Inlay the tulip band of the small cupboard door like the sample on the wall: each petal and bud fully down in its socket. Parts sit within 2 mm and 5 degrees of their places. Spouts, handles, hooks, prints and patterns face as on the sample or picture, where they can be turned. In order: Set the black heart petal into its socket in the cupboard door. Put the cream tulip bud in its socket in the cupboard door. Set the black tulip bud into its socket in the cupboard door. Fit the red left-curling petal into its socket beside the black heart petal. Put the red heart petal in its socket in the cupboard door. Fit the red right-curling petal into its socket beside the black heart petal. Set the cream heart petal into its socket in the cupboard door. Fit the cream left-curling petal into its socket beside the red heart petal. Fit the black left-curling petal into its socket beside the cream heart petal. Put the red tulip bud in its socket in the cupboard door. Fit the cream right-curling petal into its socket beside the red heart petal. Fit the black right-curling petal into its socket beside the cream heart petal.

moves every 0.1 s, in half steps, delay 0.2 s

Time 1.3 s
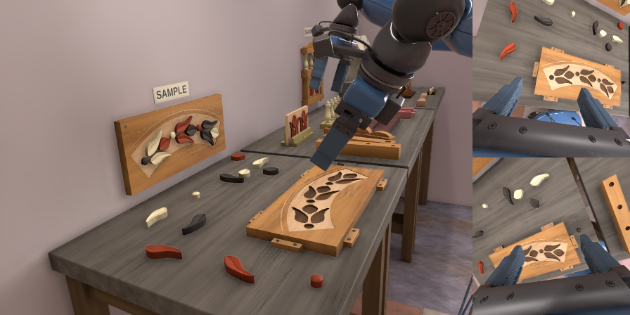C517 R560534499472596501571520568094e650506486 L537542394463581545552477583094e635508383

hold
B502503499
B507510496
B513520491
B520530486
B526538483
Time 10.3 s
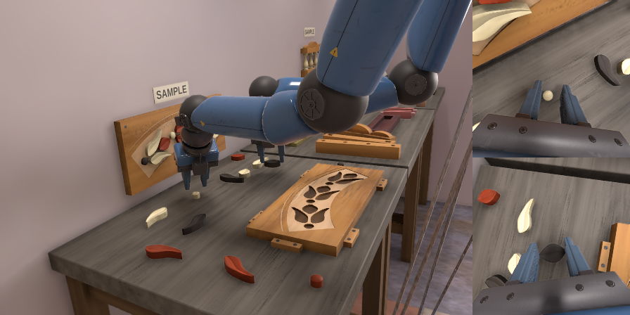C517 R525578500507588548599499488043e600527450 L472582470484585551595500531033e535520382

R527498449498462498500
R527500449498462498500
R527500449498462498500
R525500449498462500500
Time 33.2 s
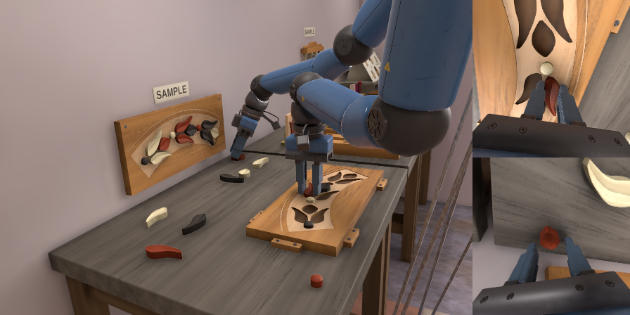C517 R496586541456590499502500400046e575506488 L539585450500600500413500549024e557527372

R500500500500500500460
hold
R500500500500500500460
R500500500500500500469
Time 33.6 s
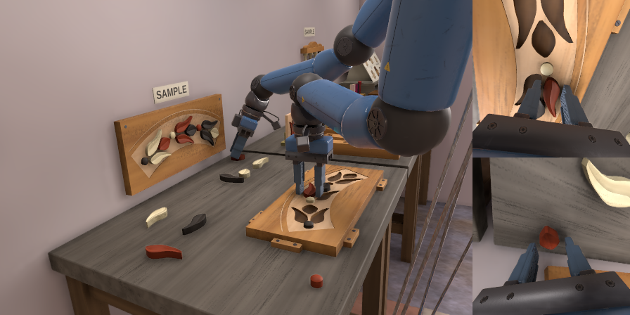C517 R496586541456590499502500400036e575506488 L539585450500600500413500549039e557527372

hold
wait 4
R500486500 L500482500
R500470498500502500500 L498466498500498500500
R506460481500510502500 L485466494506490501500
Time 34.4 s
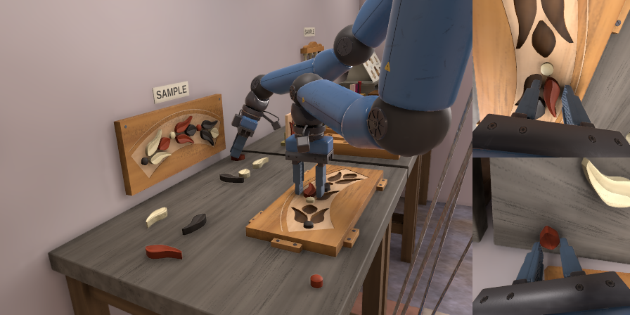C517 R496585541456590499502500400030e575507488 L539584450500600500413500549039e557527372

R514458458500520502500 L472478487510480501500
R521468435498528502500 L464486480514472502500
R526482423496536500500 L455488477517468504500
R527494419494538501500 L451492475517466504500
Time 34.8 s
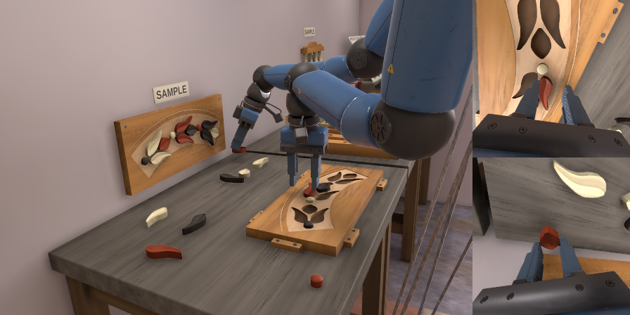C517 R498577533455589505488499401030e584517476 L534579447498600507407496536039e557528367

R527500419492538503500 L449496475514464502500
R529502418492538501500 L449498475514464502500
R529502418492538501500 L449498475514464502500
R529500418490538499500 L449498473512464503500
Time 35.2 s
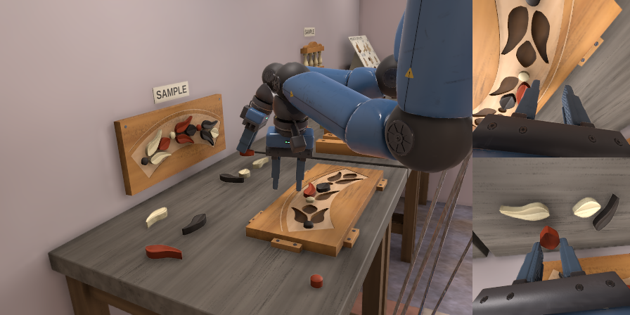C517 R505576515457589513460495408030e595525461 L523577442493598517401491510039e559529359

R529500416490536499500 L447498472510464501500
R527500419490536497500 L447498472510462501500
R528502421490538497500 L447500472508462501500
R529502420490538497500 L446500470506462499500
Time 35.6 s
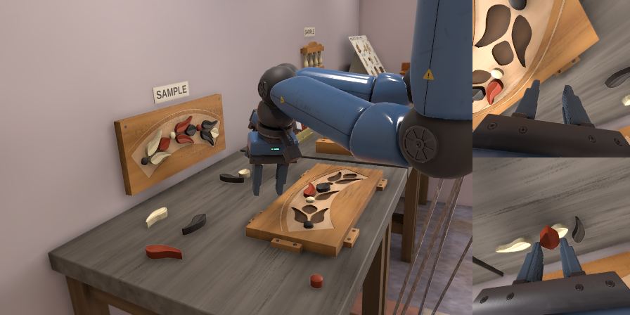C517 R511576497462591519436489424030e605528451 L511577436486596523402491481039e561529354

R529500420489538495500 L444500470506462497500
R529500420489538495500 L446500470506462497500
R530500422491536493500 L446500470504462498500
R530502422493536493500 L446502470504462496500
